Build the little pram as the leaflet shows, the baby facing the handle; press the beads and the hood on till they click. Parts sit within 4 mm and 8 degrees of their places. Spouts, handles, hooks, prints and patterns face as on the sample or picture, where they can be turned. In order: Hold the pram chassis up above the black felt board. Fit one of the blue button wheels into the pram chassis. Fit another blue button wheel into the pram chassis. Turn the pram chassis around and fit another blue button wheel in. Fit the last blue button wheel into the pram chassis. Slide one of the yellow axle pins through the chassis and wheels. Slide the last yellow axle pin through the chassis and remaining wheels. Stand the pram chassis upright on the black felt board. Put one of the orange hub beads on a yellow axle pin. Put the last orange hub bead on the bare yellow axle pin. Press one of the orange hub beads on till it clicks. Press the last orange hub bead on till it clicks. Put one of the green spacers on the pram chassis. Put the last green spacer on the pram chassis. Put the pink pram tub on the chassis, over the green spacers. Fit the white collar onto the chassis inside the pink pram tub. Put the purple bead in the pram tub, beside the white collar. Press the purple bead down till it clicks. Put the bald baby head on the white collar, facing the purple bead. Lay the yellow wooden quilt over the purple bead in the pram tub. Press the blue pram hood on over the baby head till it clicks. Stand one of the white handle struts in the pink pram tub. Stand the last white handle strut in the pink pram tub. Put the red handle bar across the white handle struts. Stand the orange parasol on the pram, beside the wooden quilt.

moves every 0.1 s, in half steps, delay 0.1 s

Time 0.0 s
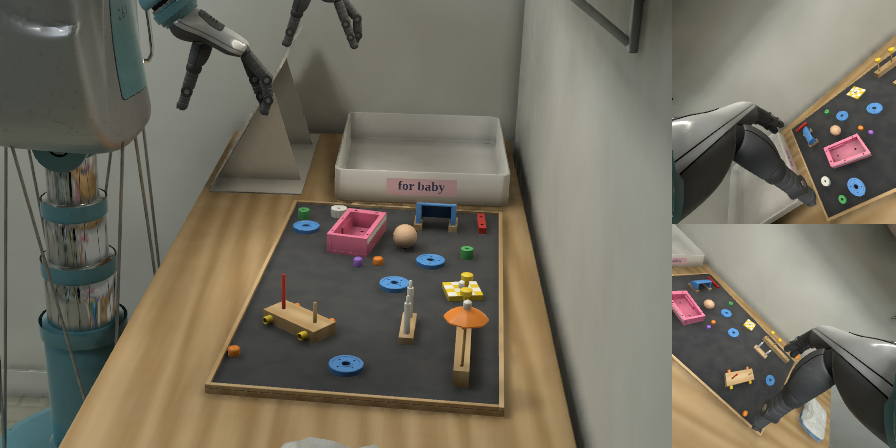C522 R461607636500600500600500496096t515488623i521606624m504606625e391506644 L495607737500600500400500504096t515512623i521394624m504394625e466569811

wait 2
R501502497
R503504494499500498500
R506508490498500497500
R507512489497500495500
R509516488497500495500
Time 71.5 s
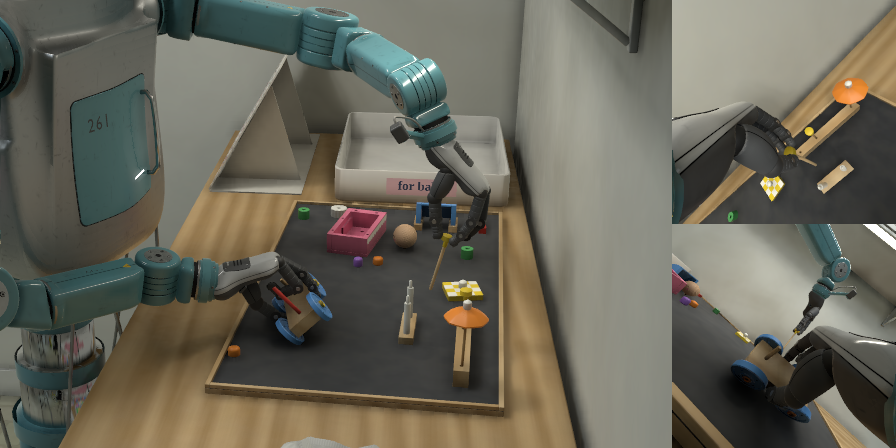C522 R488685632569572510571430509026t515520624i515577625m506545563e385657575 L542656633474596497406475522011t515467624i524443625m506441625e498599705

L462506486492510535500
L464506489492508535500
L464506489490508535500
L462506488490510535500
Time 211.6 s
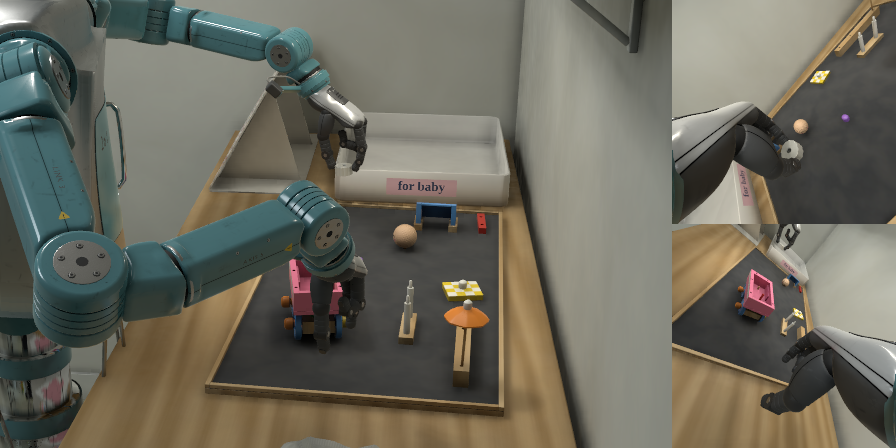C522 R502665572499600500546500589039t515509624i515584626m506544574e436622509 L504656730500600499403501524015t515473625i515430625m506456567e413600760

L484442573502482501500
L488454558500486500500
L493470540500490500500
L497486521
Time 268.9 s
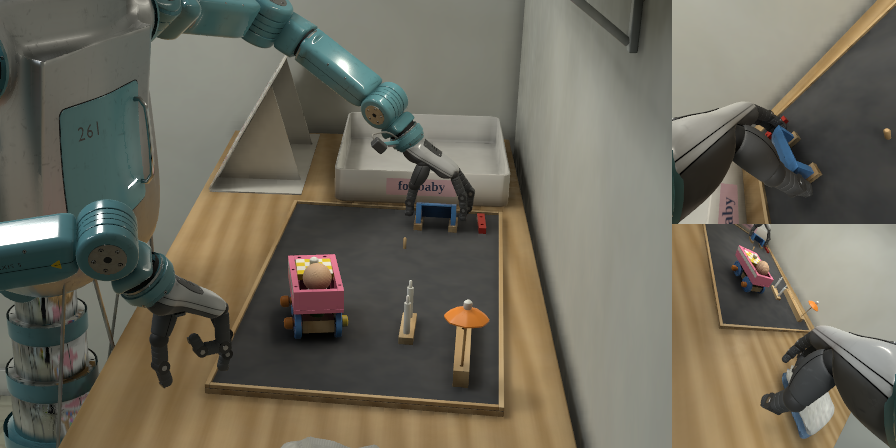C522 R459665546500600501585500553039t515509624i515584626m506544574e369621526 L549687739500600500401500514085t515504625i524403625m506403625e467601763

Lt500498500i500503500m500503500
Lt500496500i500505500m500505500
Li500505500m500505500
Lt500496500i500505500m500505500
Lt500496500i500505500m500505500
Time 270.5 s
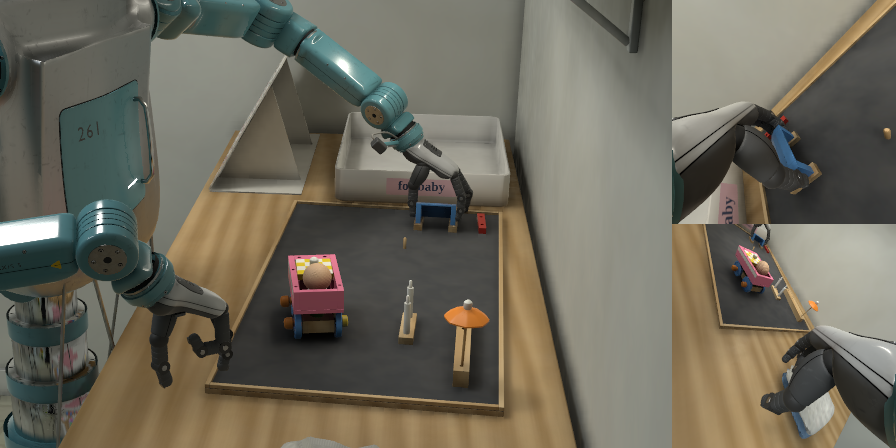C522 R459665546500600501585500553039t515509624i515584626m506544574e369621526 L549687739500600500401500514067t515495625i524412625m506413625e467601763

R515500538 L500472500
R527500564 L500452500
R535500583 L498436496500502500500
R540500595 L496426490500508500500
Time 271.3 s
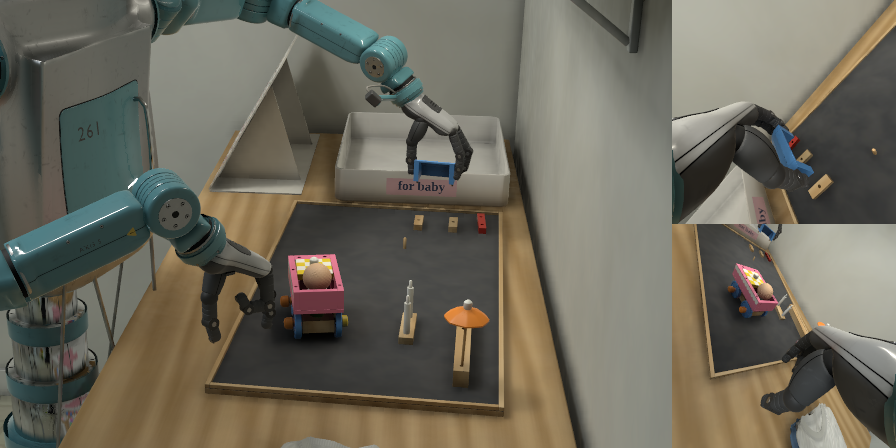C522 R472665578500600500585500553039t515509624i515584626m506544574e387634534 L547663734500600500404500527067t515495625i524412625m506413625e462591768

R538500591 L475456452500536500500
R529500571 L477468450498538500500
R519500548 L477478450498538502500
R510500524 L475484448500538502500
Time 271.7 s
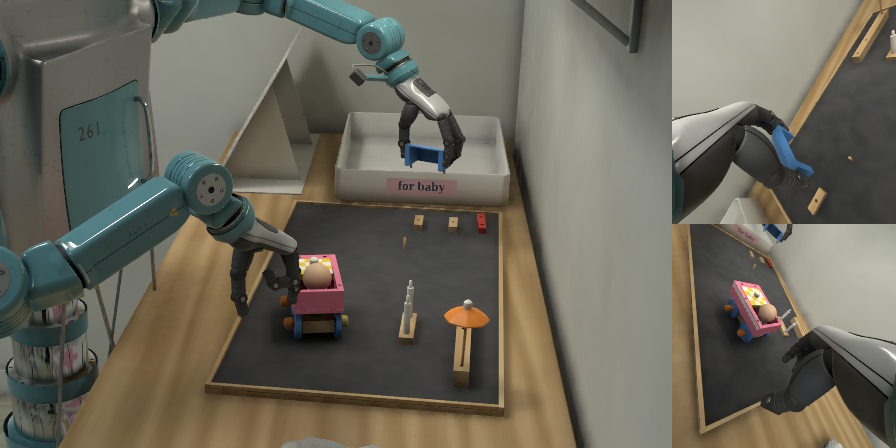C522 R479665595500600500585500553039t515509624i515584626m506544574e401640544 L542655723500600500414500552067t515495625i524412625m506413625e460588769

L475488448500538500500
R500500500 L475494448500538500500
L475498448500538500500
L477500450500536500500
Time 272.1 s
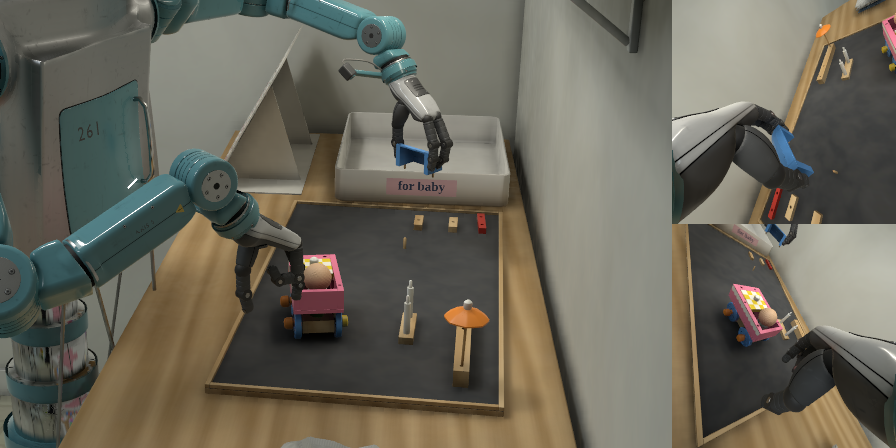C522 R480665597500600500585500553039t515509624i515584626m506544574e403640546 L536652711500600501435500576067t515495625i524412625m506413625e462590768

L477500450500536500500t502450487
L475500450500538502500
L475500450498538502500
L475500450498538500500
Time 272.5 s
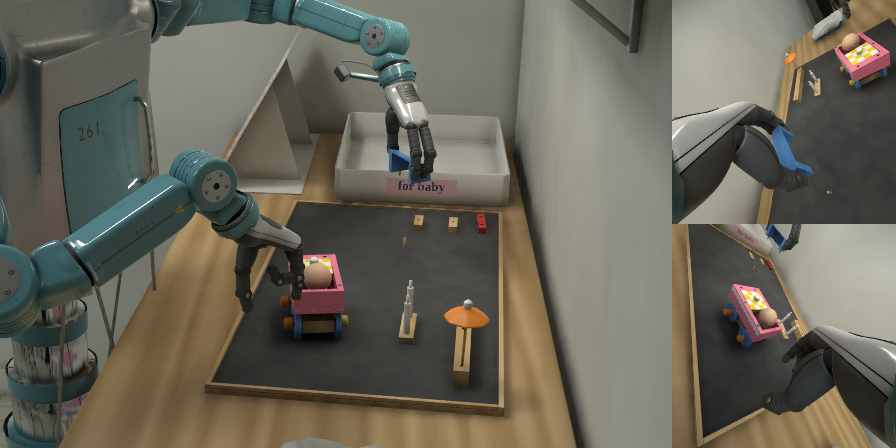C522 R480665597500600500585500553039t515509624i515584626m506544574e403640546 L531652701500600500456500590067t514495624i524413625m506412625e465592766

L475500448500538500500
L477500448500536500500e528512478
L477500450500536500500
L475500450500538500500
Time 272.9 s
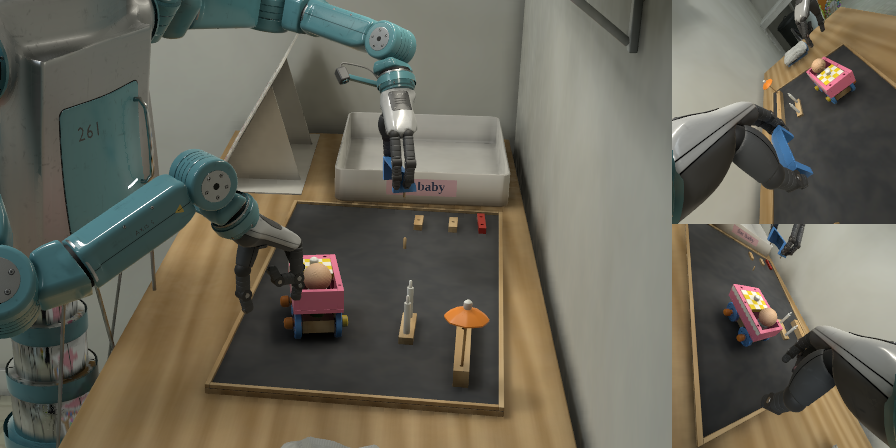C522 R480665597500600500585500553039t515509624i515584626m506544574e403640546 L526652690500600500482500598067t514495624i524413625m506412625e470596762

L475500450500538502500
L477500450500536502500
L477500452500534500500t505450487
L485500470500522500500
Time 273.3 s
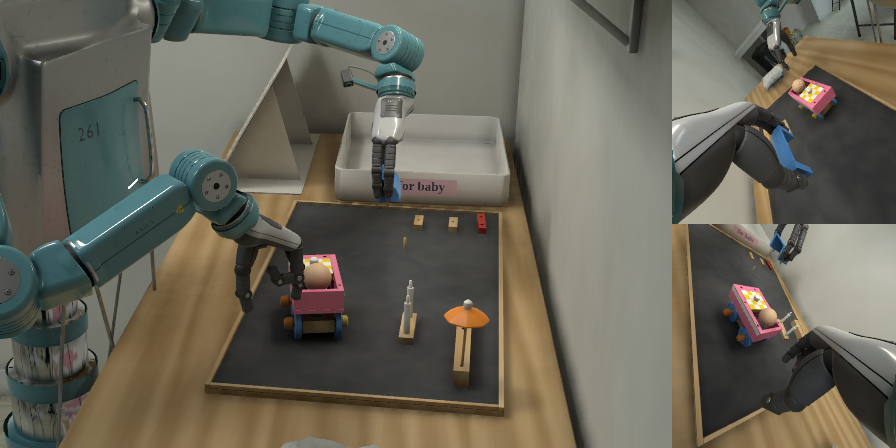C522 R480665597500600500585500553039t515509624i515584626m506544574e403640546 L521652680500600500510500599067t514495624i524413625m506412625e477600755

hold
hold
hold
L490500480500516500500
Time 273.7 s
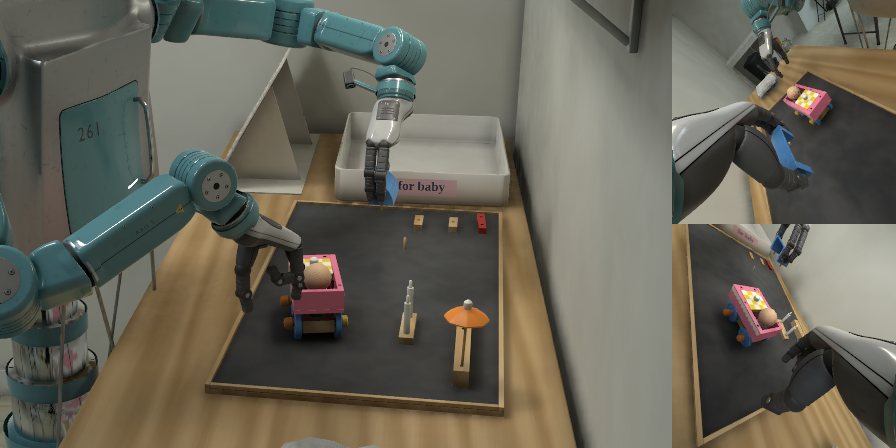C522 R480665597500600500585500553039t515509624i515584626m506544574e403640546 L519652677500600500517500599067t514495624i524413625m506412625e479601752

L479500458500532500500
L475500446500538500500
L475500448500538500500
L475500450500538500500
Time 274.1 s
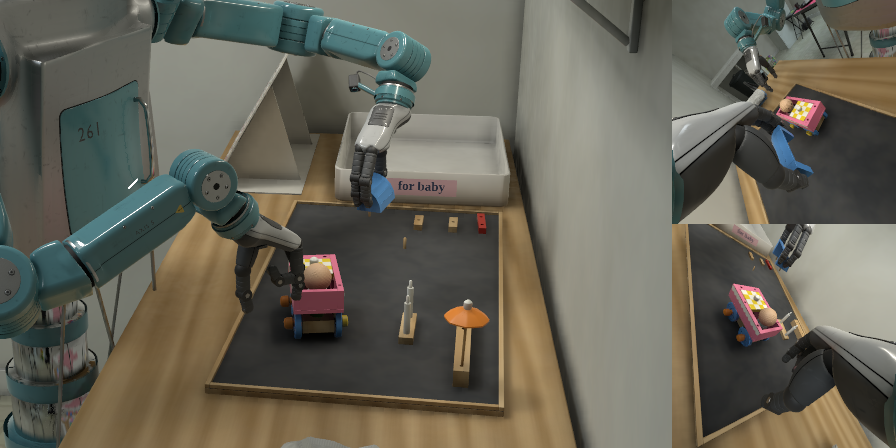C522 R480665597500600500585500553039t515509624i515584626m506544574e403640546 L514652667500600500542500591067t514495624i524413625m506412625e485604744

L475500450500536500500
L475500448500536500500
L475500448500538500500
L475500450500538500500e525502440
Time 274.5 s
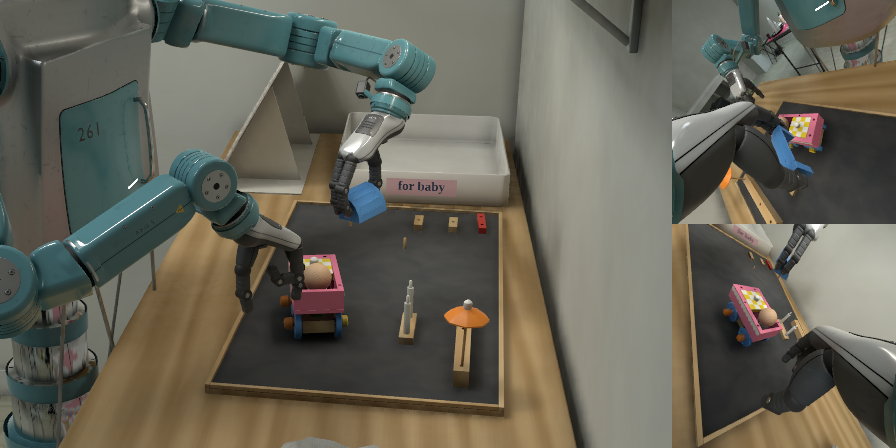C522 R480665597500600500585500553039t515509624i515584626m506544574e403640546 L509652656500600500565500576067t514495624i524413625m506412625e490607732

L477500450500538500500
L475500450500536500500
L475500448500536500500
L475500450500538500500
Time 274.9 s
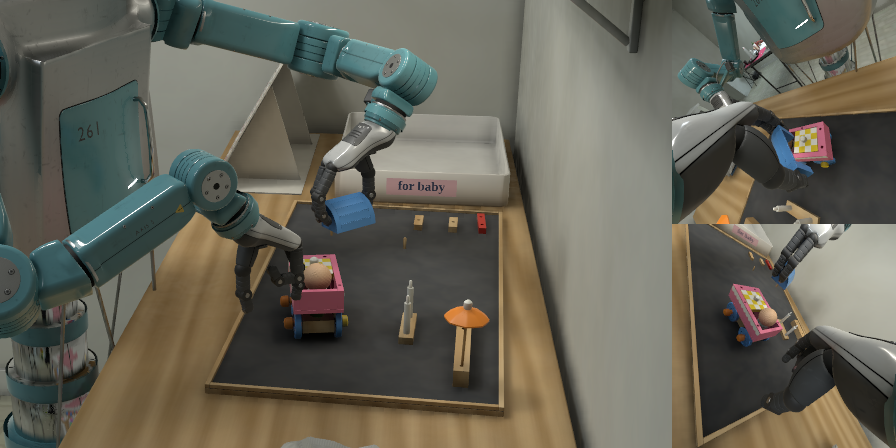C522 R480665597500600500585500553039t515509624i515584626m506544574e403640546 L504652647500600500582500558067t514495624i524413625m506412625e494608722

L475500450500538500500
L475500448500538500500
L477502448500536500500
L477514450500536498500
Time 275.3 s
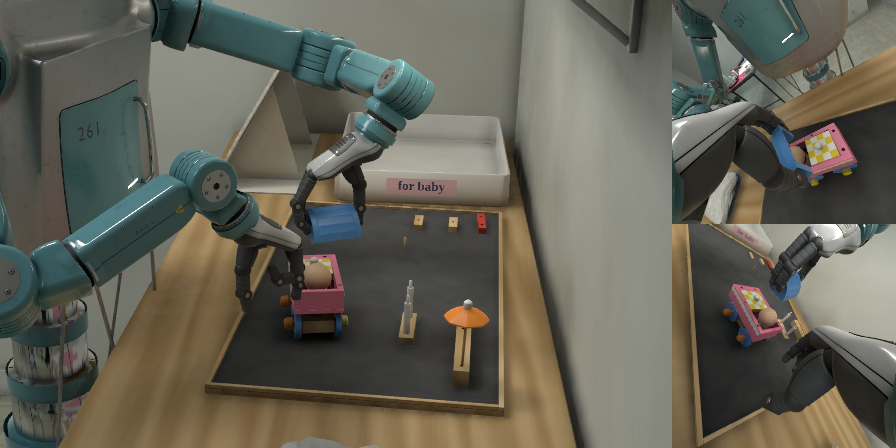C522 R480665597500600500585500553039t515509624i515584626m506544574e403640546 L499653636500600500595500532067t514495624i524413625m506412625e496608706

L477526454500534498500
L483540468500526500500
L490548480500514500500e491512468
L496540492t506450487
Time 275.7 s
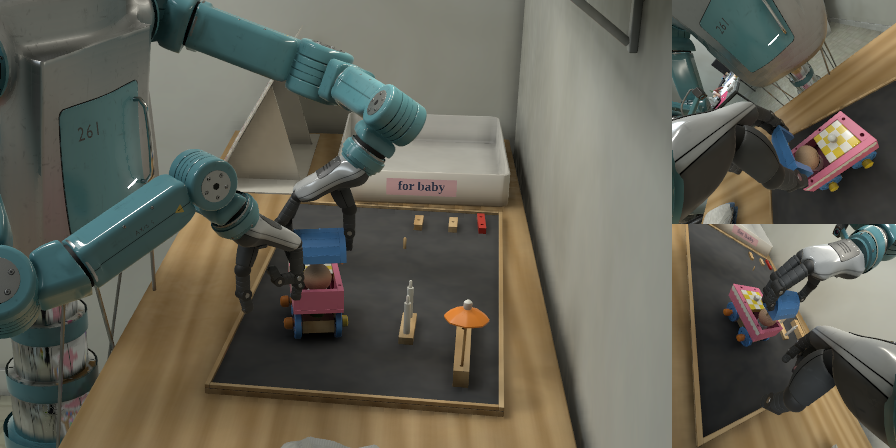C522 R480665597500600500585500553039t515509624i515584626m506544574e403640546 L495661627500600500599500510067t514495624i524413625m506412625e494610690

L500524498
L500512502500500500500
hold
L500500500
